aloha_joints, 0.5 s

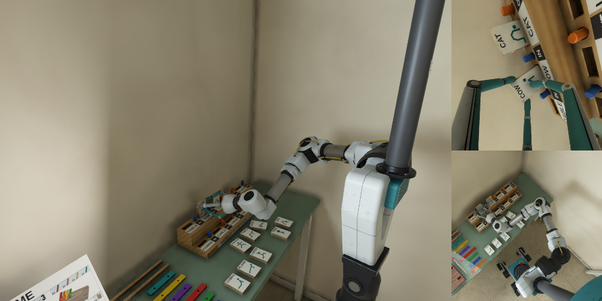R joints 80 26 -123 103 -6 -68 -8, 706 4 139, 90 12 -41, -35 77 -53, 44, tips 0 -35 199, 11 7 195, -31 20 199. Torso joints 392. Base. Camera -147 762 847, 64 -68 -35, -73 -68 0
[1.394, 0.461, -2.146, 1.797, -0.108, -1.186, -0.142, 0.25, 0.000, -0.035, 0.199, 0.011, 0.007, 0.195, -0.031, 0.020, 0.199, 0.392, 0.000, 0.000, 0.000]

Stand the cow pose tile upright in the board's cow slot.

[1.391, 0.500, -2.123, 1.805, -0.067, -1.096, -0.101, 0.16, 0.000, -0.020, 0.197, 0.012, 0.007, 0.195, -0.018, 0.000, 0.194, 0.391, 0.000, 0.000, 0.000]
